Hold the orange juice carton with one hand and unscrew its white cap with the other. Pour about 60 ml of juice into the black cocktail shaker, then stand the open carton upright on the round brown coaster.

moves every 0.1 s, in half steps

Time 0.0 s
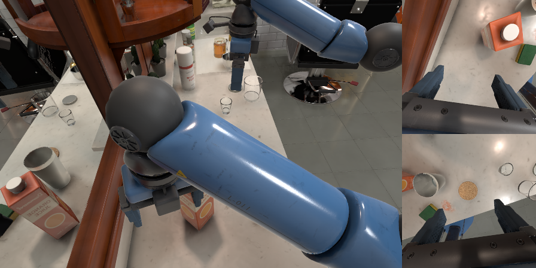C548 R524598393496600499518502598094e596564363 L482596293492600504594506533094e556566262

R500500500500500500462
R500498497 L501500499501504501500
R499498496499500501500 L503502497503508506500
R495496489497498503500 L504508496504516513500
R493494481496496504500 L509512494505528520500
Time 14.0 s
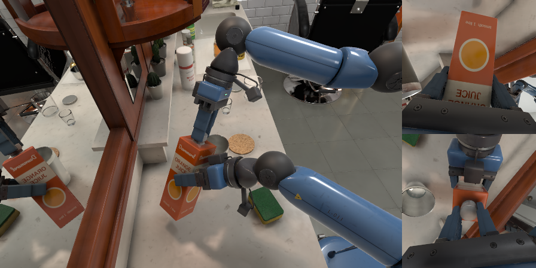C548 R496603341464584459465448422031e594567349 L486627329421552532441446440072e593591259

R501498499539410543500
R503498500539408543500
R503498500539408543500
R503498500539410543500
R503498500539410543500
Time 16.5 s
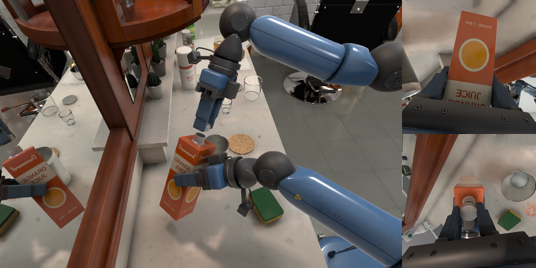C548 R498597344464584460545553572031e595567350 L486626329421552532441446440072e593591259

R543470539506500497500 L503496503499500504500
R556490549511500497500 L501496504497502506500
R557522548516498496500 L500496508494502508500
R552550539517498495500 L498496513490502513500
R542558529517500495500 L495498518488504517500
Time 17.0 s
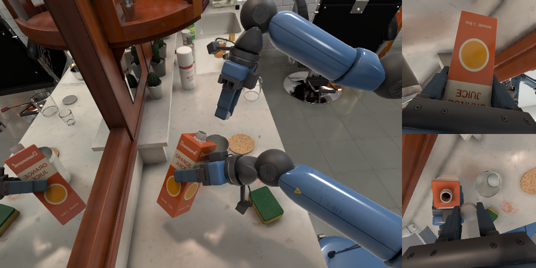C548 R511599355467589469546544577031e602574352 L485626331418549530443440444072e593591260

R532550525513502496500 L494498523486506520500
R522532517509500497500 L494496525481506524500
R514518509507500499500 L495496524480506525500
R508508503 L498496518478504524500
L498492513481502521500
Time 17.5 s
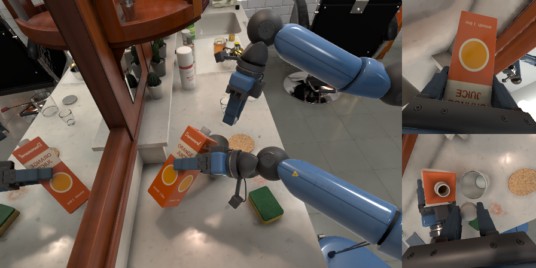C548 R516608359469592477547536580031e607579351 L483627338410535526457419460072e591588266

L501490507486502517500
L501490501488500514500
L501492499491500511500
L501494499496500507500
hold
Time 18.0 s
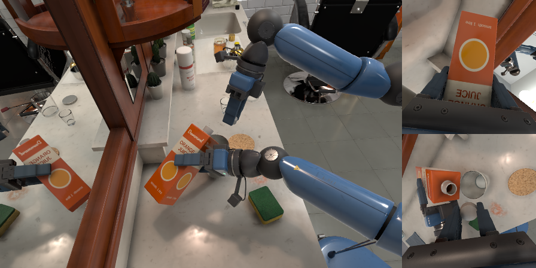C548 R516608359469592477547536580031e607578351 L483626339407529524464413467073e590587268

hold
L503496500497500503500
L504494499497500506500
L506494500496500507500
L503494500494500508500
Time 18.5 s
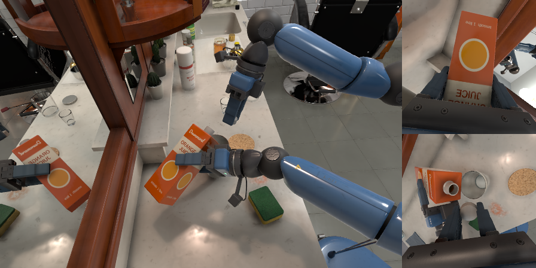C548 R516608359469592476547536580031e607578351 L483626339407527524466411469073e590587268

L501494499493500510500
L501494499491500511500
L501492499488500514500
L500490497487500515500
L500490497486500517500
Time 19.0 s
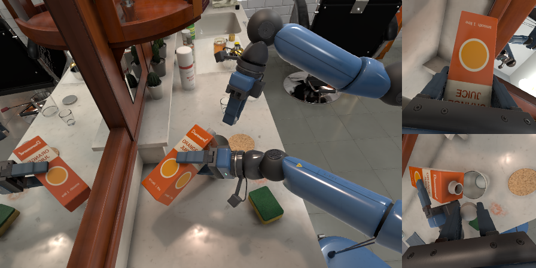C548 R516608359469592476547536580031e607578351 L483625338404520522475406477073e590586270

L500490497486500517500
L500490497487500515500
L500488497490500513500
L500488497493500510500
L501490499494500508500
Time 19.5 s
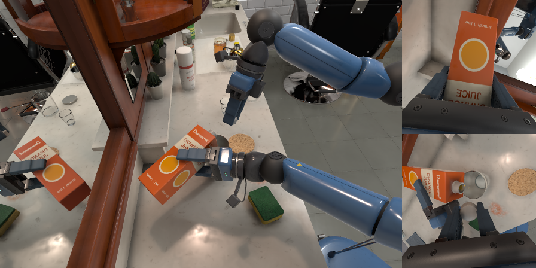C548 R516608359469592476547536580031e607578351 L483623338403510520487401489073e589585271

L501490499496500507500
hold
hold
L501496499499500501500
hold
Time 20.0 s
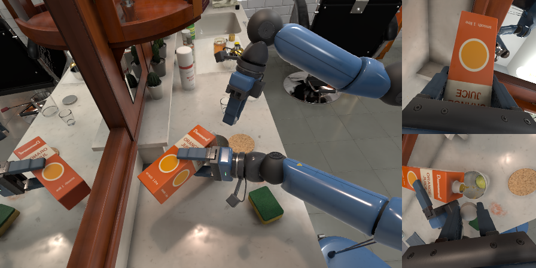C548 R516608359469592476547536580031e607578351 L483623338402509520489401490073e589585271

hold
hold
L503492500497500506500
L503488500494500508500
L503490500496500507500
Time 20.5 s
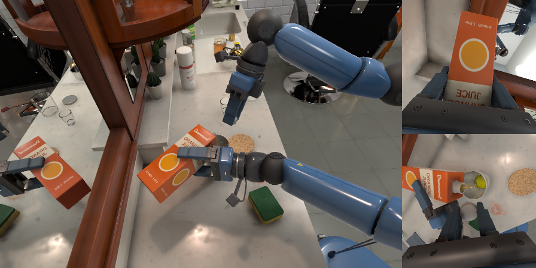C548 R516608359469592476547536580031e607578351 L483622338402507520492401493073e588585272

hold
hold
hold
L501492499499500504500
L501490499496500507500
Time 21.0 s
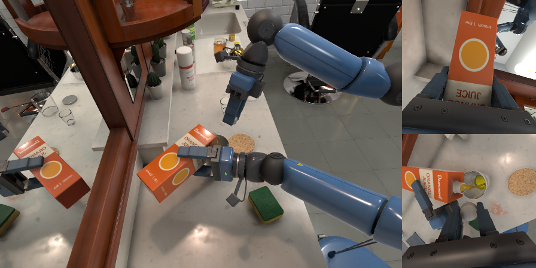C548 R516608359469592476547536580031e607578351 L483621338402505520494400494072e588584272

hold
hold
hold
hold
hold
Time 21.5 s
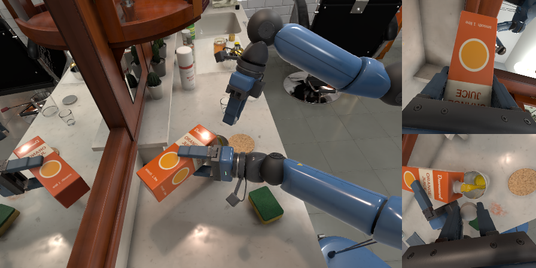C548 R516608359469592476547536580031e607578351 L483621338402504520495400495072e588584272

hold
hold
hold
hold
L501498499500500500500
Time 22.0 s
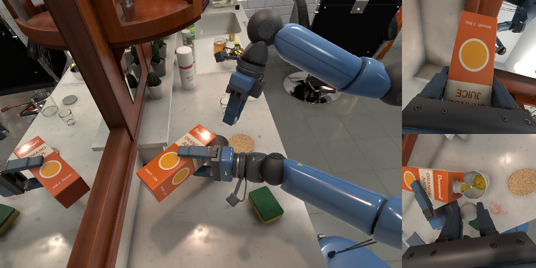C548 R516608359469592476547536580031e607578351 L483621338402504520495400495072e588584272

L501502499504500496500
L501506499510500490500
L503512500517500483500
L503514500520498481500
L504508501522500479500
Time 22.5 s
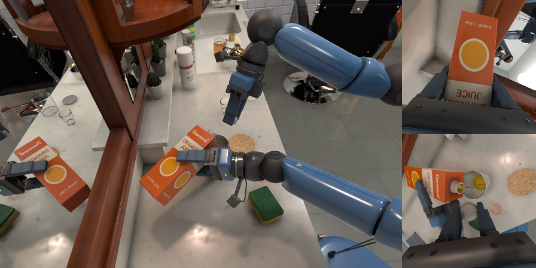C548 R516608359469592476547536580031e607578351 L483625338403516520480404482072e589585271

L506504503523500478500
L506500503520500481500
L504498501514500486500
L503496500507500493500
hold
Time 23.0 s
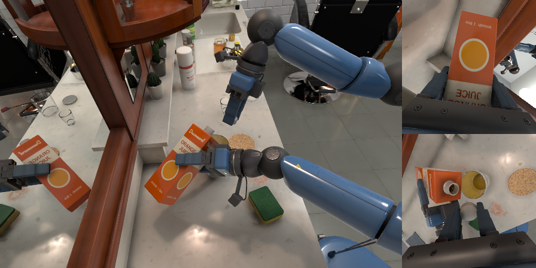C548 R516608359469592476547536580031e607578351 L483626339407527524466411469072e590587268

hold
L501496499
hold
hold
hold
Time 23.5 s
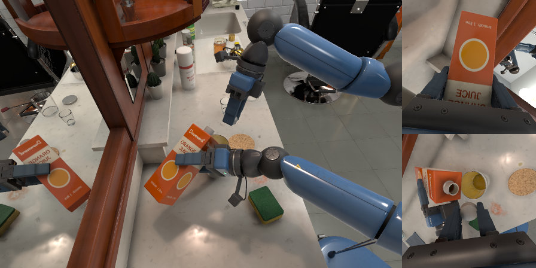C548 R516608359469592476547536580031e607578351 L483626339407527524466411469072e590587268

L503496497
hold
hold
L501494499
hold
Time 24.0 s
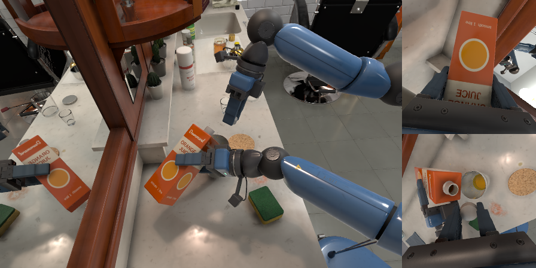C548 R516608359469592476547536580031e607578351 L483626338407527524466411469072e590587268

hold
hold
hold
hold
R506504509 L501498499503500500500
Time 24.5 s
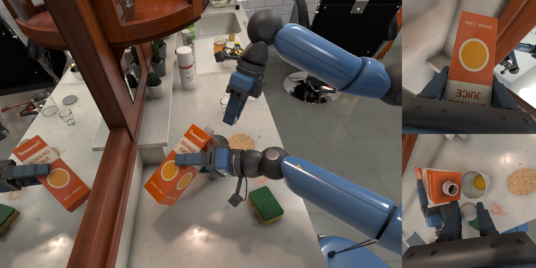C548 R516608359469592476547536580031e607578351 L483626338407527524466411469072e590587268

R514512520501502499500 L501498499506500494500
R526526539503506494500 L503500500512502489500
R536538554506510492500 L503498500516502485500
R545548570506512489500 L504482501520500481500
R550552580509512489500 L506458506523500478500
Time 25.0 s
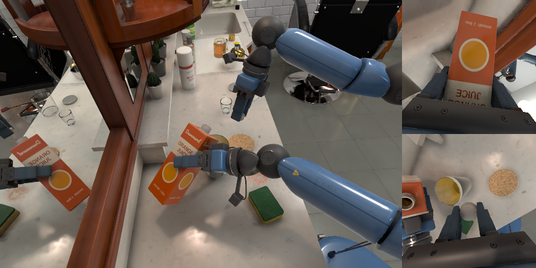C548 R525617374474595482556530578031e611581354 L484624339412538529452424456072e591588266

R552554583509514489500 L510428510522502482500
R552556583510514487500 L515404513519502488500
R552554583510514487500 L517390514516502490500
R552554583510514490500 L517390517514502489500
R551554582510514490500 L525400529516502488500
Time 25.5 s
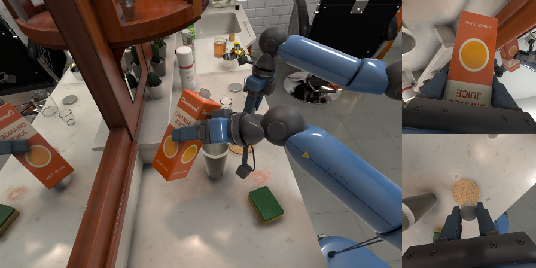C548 R539633397483598493568517571031e617583360 L488599343419546538441440446072e591588265

R551556582510514490500 L540416542517502486500
R551556584510514490500 L557448559517502486500
R551556582510514490500 L571476573516502488500
R543564570509512492500 L578494581513502487500
R536572557509510494500 L578496581514502486500
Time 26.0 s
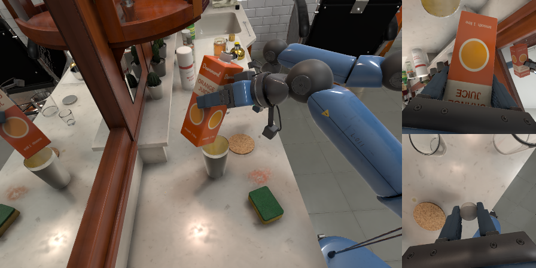C548 R550648416491600502577506564031e619581367 L503590359426550545433455441072e592586272

R523570536507506496500 L578496578514502486500
R510564516 L578500578514502486500
R503546506 L575510575513500485500
R501528499 L570526569514500483500
R500514497 L553558549514502483500
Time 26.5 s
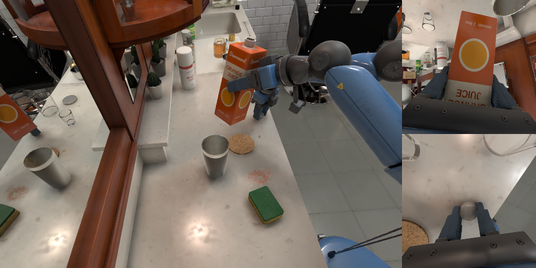C548 R554664422493600505579502562031e616577372 L525595382436555554427477436072e597583281

R500508497 L533586529514502483500
L521602516513502482500
L518604513513500482500
L514602509510500485500
L513594507507500487500
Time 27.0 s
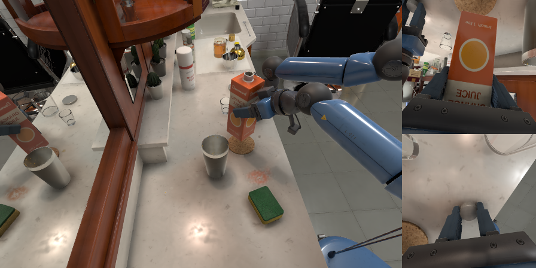C548 R553665421493600505578502562031e616577372 L530623387445558560424496435072e598584280

L508578503504500493500
L504560499
L501540499501500499500
L500522497
L500510497500500500500
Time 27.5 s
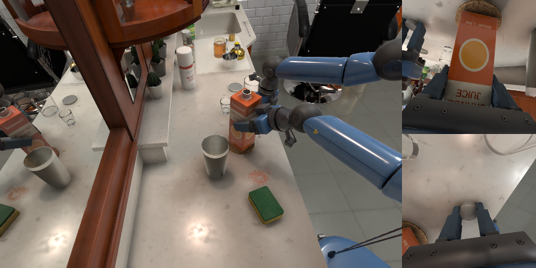C548 R554665421493600505579502562031e616577372 L531636387447559561424500435072e597582282

L500504497
hold
L501498499
hold
L501496499
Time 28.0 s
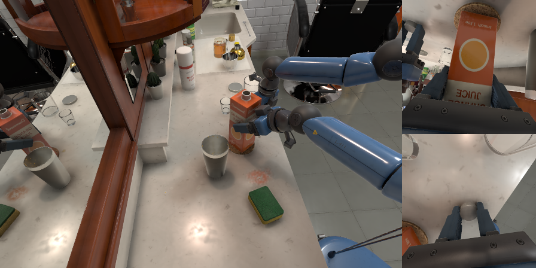C548 R554665421493600505579502562031e616577372 L531637387447559561424499435072e597582282

hold
R501498499500502500527 L501498499501500499522
hold
hold
hold
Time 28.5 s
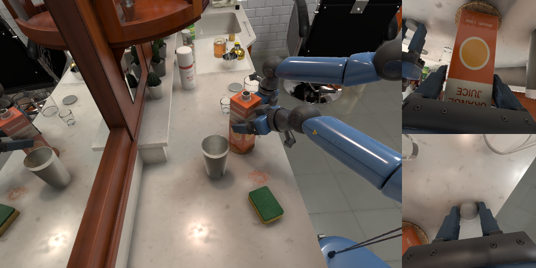C548 R554665421493600505579502561045e616577372 L531636388447559561424500435092e597582282

hold
R500500500
hold
R500492500 L503496494
R500480500 L509488489
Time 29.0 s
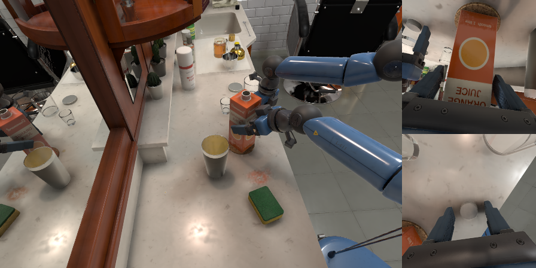C548 R554664422493600505579502561058e616577372 L531636387447559561424500435094e597582282

R501462499501500501500 L520476478
R503444497503500503500 L529462467
R504428496508500509500 L536450457
R510418493512500516500 L542442451
R511424492514500517500 L540444453
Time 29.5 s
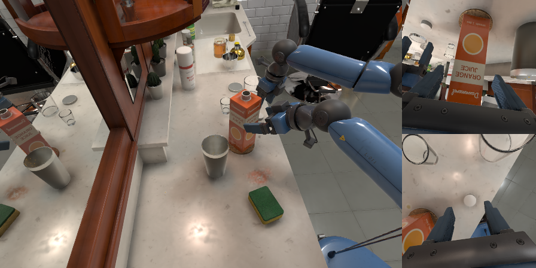C548 R555646421485598512579505561058e625585364 L540624376448559561424500435094e604590269

R510436493514500517500 L535450458
R506454494511500514500 L525464471
R504472496507500510500 L514478483
R501486499504500504500 L507490493
hold
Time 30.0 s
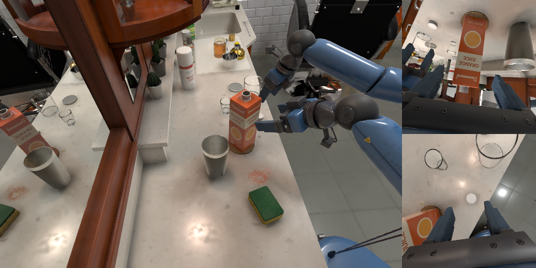C548 R557637419476595520578507562058e633591358 L545617370448559561424500435094e609594262

hold
hold
hold
hold
L500500500
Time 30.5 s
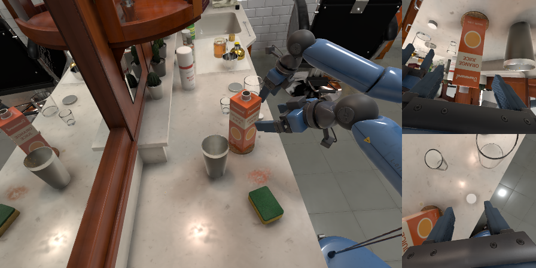C548 R556637419476595520578507562058e633591358 L545617370447559561424500435094e609594262

hold
L499500501
hold
hold
hold
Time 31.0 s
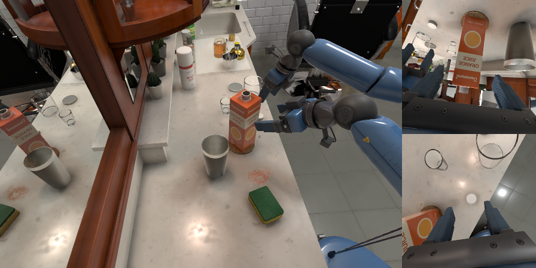C548 R556637419476595520578507562058e633591358 L545617371447559561424500435094e608594262

hold
hold
hold
hold
hold
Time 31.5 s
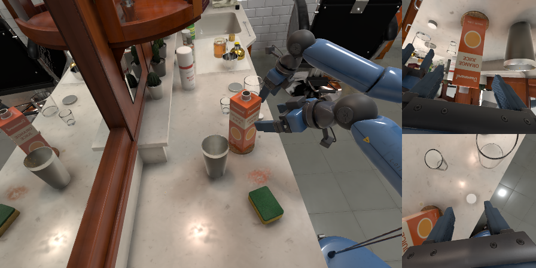C548 R556637419476595520578507562058e633591358 L545617371447559561424500435094e608594262

hold
hold
hold
hold
hold
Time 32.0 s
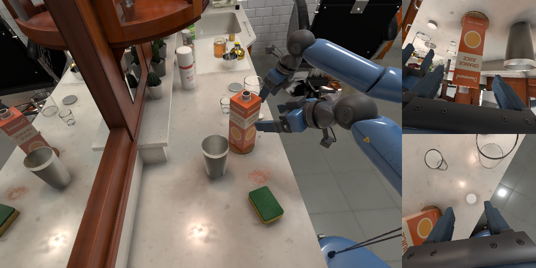C548 R556637419476595520578507562058e633591358 L545617371447559561424500435094e608594262

hold
hold
hold
hold
hold
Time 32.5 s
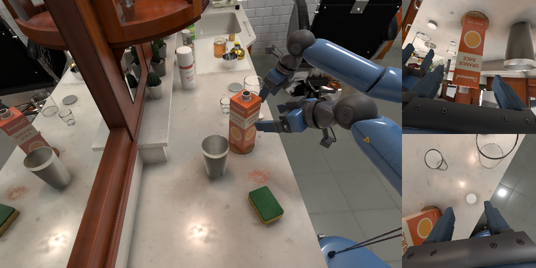C548 R556637419476595520578507562058e633591358 L545617371447559561424500435094e608594262

done
